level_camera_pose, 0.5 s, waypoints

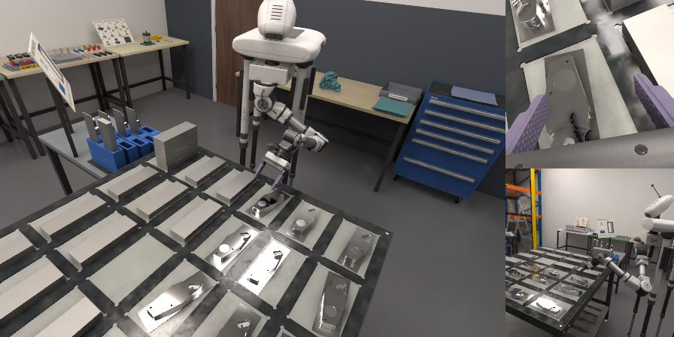R 97 731 937, -49 71 -51, -72 0 70, 91. Base. Camera 820, 4 58 81, 100 -6 0
R524683484451571449428500570091 B500500500

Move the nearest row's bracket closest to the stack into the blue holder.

B533536500
